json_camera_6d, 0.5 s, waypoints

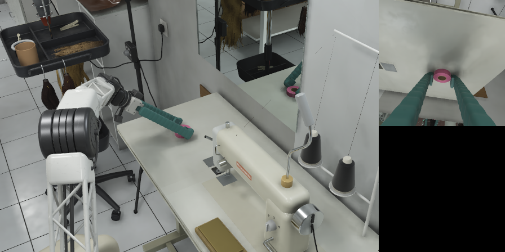R -32 6 1909, 66 33 68, -51 -48 72, 68. Camera 1155, -6 -81 -59
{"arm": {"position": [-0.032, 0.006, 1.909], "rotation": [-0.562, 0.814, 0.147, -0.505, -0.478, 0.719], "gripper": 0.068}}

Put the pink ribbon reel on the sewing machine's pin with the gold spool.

{"arm": {"position": [-0.001, -0.086, 1.735], "rotation": [-0.511, 0.844, 0.163, -0.446, -0.422, 0.789], "gripper": 0.058}}
